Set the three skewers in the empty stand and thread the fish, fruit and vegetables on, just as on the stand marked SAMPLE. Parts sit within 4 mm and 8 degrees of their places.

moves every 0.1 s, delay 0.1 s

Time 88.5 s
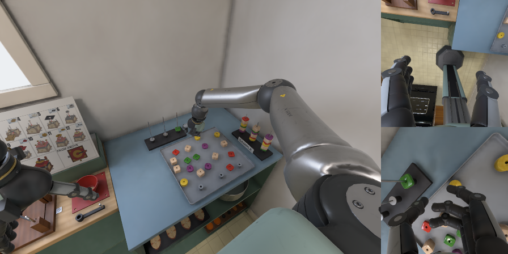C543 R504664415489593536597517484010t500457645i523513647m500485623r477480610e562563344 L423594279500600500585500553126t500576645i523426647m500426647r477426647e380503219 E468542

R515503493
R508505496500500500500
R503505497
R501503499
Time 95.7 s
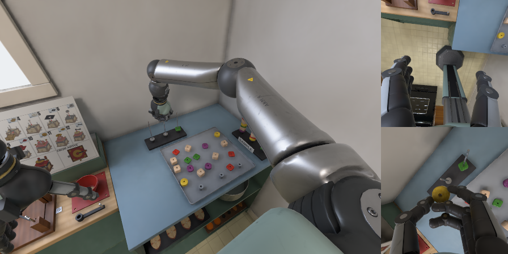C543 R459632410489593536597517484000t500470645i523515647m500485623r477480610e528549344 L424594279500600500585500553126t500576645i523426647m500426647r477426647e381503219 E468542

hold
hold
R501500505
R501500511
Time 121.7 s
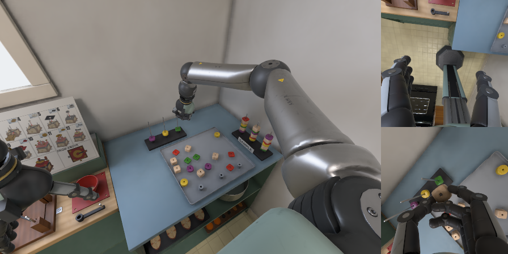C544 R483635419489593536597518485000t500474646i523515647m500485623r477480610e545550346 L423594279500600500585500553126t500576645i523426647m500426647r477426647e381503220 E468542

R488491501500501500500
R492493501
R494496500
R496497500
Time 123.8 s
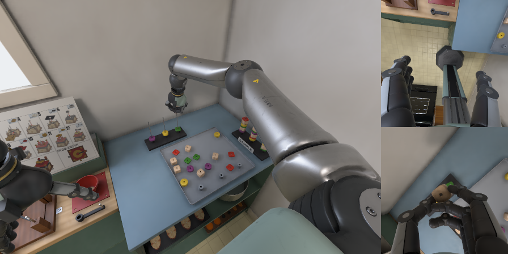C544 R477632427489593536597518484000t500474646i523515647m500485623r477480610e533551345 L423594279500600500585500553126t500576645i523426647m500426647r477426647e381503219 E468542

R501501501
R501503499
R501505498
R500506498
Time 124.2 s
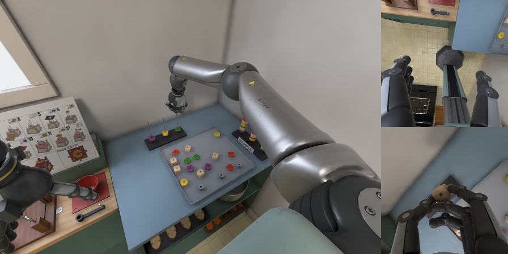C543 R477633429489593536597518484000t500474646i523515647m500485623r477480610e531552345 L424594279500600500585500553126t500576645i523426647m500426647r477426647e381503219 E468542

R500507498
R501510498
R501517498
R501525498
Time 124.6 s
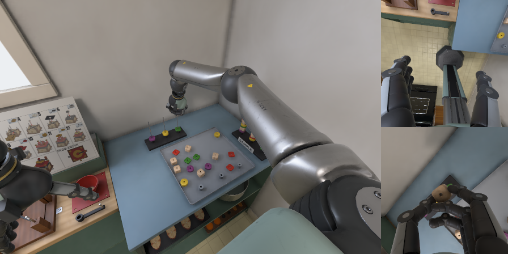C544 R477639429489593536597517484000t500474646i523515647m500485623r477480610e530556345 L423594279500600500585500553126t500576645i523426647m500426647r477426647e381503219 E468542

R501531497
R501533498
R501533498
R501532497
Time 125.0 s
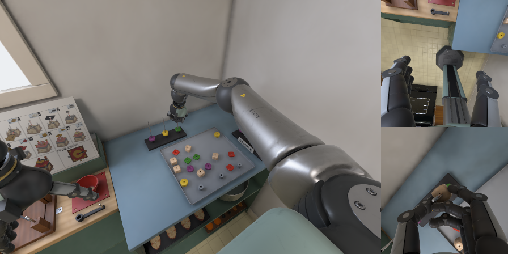C544 R477654429489593536597517484000t500474646i523515647m500485623r477480610e527564344 L423594279500600500585500553126t500576645i523426647m500426647r477426647e381503219 E468542

R502528497
R504522497
R503515497
R503508498
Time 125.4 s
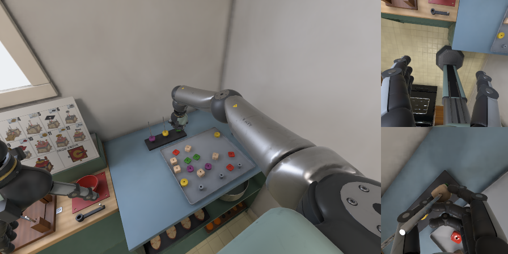C544 R478664428489593536597518484000t500474646i523515647m500485623r477480610e525570343 L424594279500600500585500553126t500576645i523426647m500426647r477426647e381503219 E468542

hold
hold
R502499498
hold
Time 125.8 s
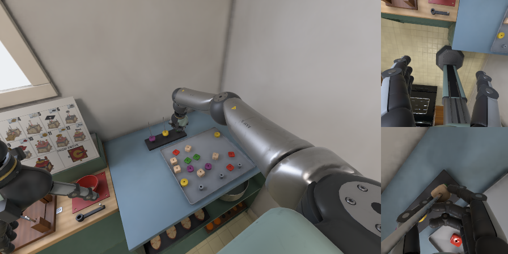C544 R478666429489593536597518484000t500474646i523514647m500485623r477480610e524572342 L424594279500600500585500553126t500576645i523426647m500426647r477426647e381503219 E468542

Ri500498500
hold
hold
Rt500495500i500497499
Rt500493501i500496499
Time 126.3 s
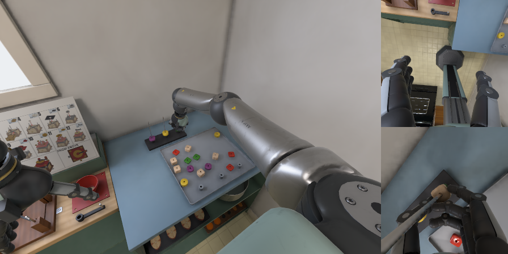C543 R478666429489593536597518484000t500474646i523514647m500485623r477480610e524572343 L424594279500600500585500553126t500576645i523426647m500426647r477426647e381503220 E468542

Rt500492501
Rt500492501i500497499
Rt500494500i500500499
Ri500502500
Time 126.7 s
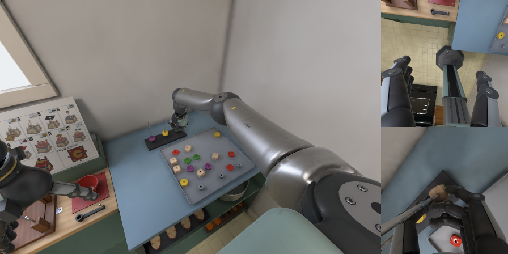C544 R478666429489593536597518484003t500464647i523511646m500485623r477480610e524572342 L423594279500600500585500553126t500576645i523426647m500426647r477426647e381503219 E468542

Rt500498499
Rt500498499
Rt500498499
Rt500497499
Rt500497499
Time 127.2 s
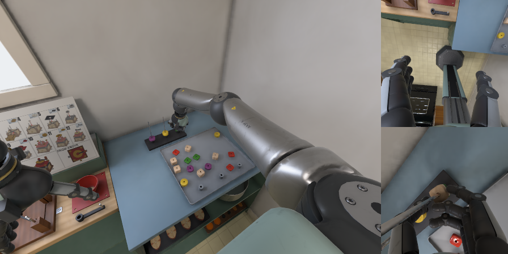C544 R478666429489593536597518484006t500461646i523513646m500485623r477480610e524572342 L424594279500600500585500553126t500576645i523426647m500426647r477426647e381503219 E468542

hold
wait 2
R501498497
hold
R502498497
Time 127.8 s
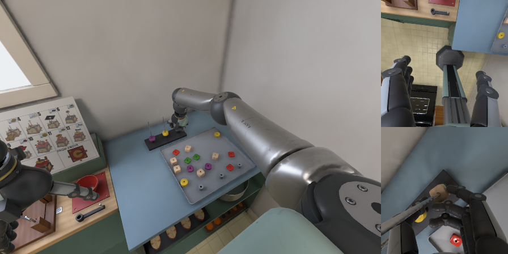C544 R478666428489593536597518484008t500459645i523513646m500485623r477480610e524572343 L424594279500600500585500553126t500576645i523426647m500426647r477426647e381503219 E468542

hold
hold
hold
R503496492
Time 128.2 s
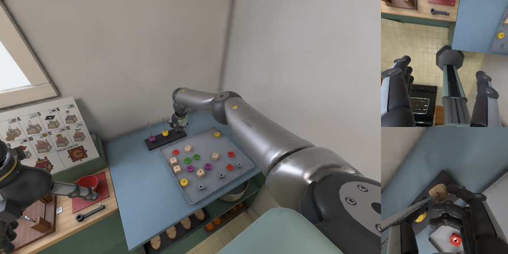C544 R479666428489593536597518484009t500459645i523513646m500485623r477480610e525572343 L423594279500600500585500553126t500576645i523426647m500426647r477426647e381503219 E468542

R507492487
R514490483
R520491479500501500500
R530494475500502500500
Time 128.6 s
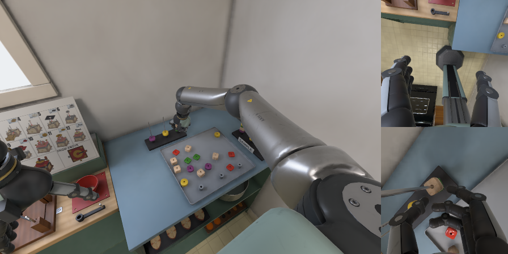C544 R483663423489593536597517484009t500459645i523513646m500485623r477480610e535568345 L424594279501600500585500553126t500576645i523426647m500426647r477426647e381503219 E468542

R539496473500503500500
R544498472499504500500
R546500472499505500500
R546500473500505500500
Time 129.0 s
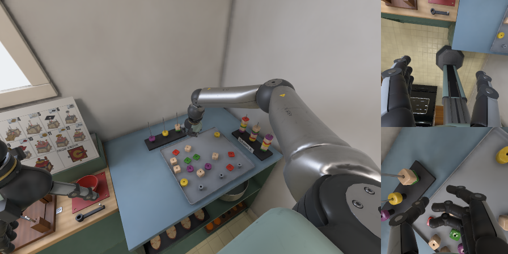C544 R500662411492593536596517478009t500459645i523513646m500485623r477480610e558563345 L423594279500600500585500553126t500576645i523426647m500426647r477426647e381503219 E468542

R545500473500505500500
R545501473500506500500
R546501472500506500500e540495483
R546501473499506500500
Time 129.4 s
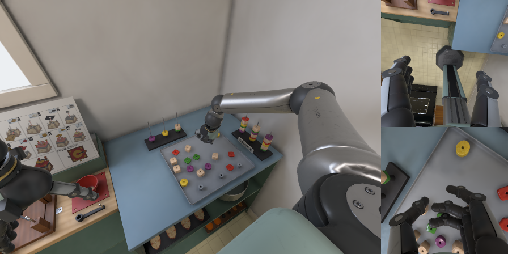C543 R520663400494593538594518470009t500459645i523513646m500485623r477480610e579562339 L423594279500600500585500553126t500576645i523426647m500426647r477426647e380503220 E468542

R546501473499506500500
R545501473500505500500
R544502474500504500500
R538503477500503500500
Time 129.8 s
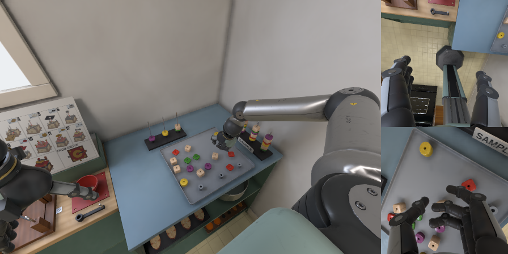C543 R543665387497593537591518462009t500459645i523513646m500485623r477480610e601561325 L423594279500600500585500553126t500576645i523426647m500426647r477426647e380503220 E468542

R529504482500503499500
R519505488
R510505493
R505505496
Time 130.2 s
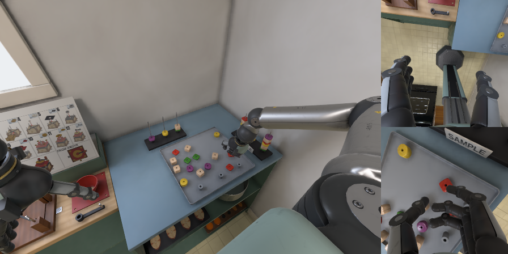C543 R552667382499593537590517459009t500459645i523513646m500485623r477480610e608562319 L423594279500600500585500553126t500576645i523426647m500426647r477426647e380503220 E468542

R502504498
hold
hold
hold
hold
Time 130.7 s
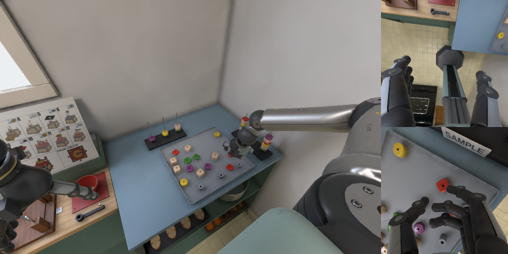C543 R553668382499593537590517459009t500459645i523513646m500485623r477480610e608562319 L423594279500600500585500553126t500576645i523426647m500426647r477426647e380503220 E468542

hold
R498499499
R498499500
hold
hold
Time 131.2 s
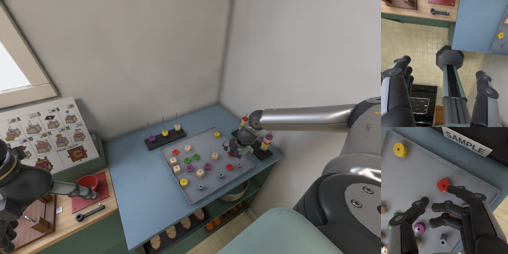C543 R553668382499593537590517459009t500459645i523513646m500485623r477480610e607562319 L423594279500600500585500553126t500576645i523426647m500426647r477426647e380503220 E468542

R500499498
R500500499
R502504502
R504510505
R505516507
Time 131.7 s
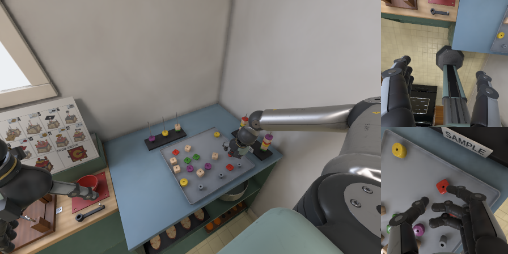C543 R554671383499593537590517459009t500459645i523513646m500485623r477480610e607563320 L423594279500600500585500553126t500576645i523426647m500426647r477426647e380503220 E468542

R505520507
R503518503
R501513500
R500508499
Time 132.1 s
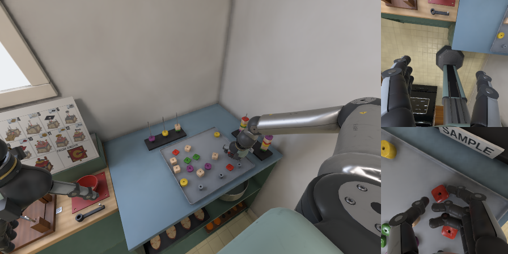C543 R555678385499593537590517459009t500459645i523513646m500485623r477480610e604564322 L423594279500600500585500553126t500576645i523426647m500426647r477426647e380503220 E468542

R499504498
R500501498
hold
hold
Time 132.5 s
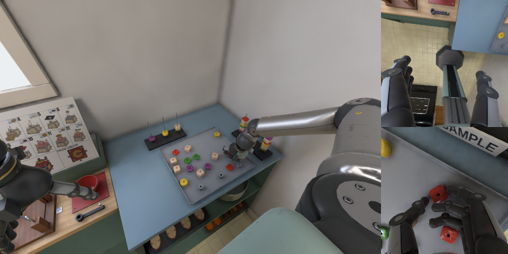C543 R555681386499593537590517459009t500459645i523513646m500485623r477480610e603565323 L423594279500600500585500553126t500576645i523426647m500426647r477426647e380503220 E468542

hold
R499499499
R499500499
hold
Ri500501501
hold
Ri500500501
Ri500501501
R500500499
R500501499i500502501
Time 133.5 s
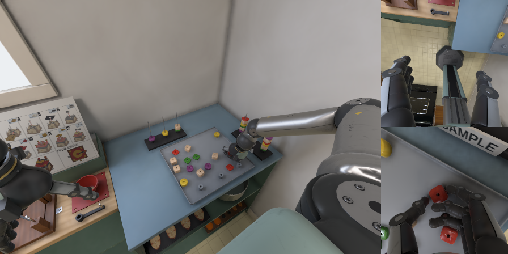C543 R555681386499593538590517459009t500459645i523512646m500485623r477480610e603565324 L423594279500600500585500553126t500576645i523426647m500426647r477426647e380503220 E468542

Ri500503501
Ri500504502
Ri500505502
hold
Rt500507500
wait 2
Rt500506500
Rt500505500
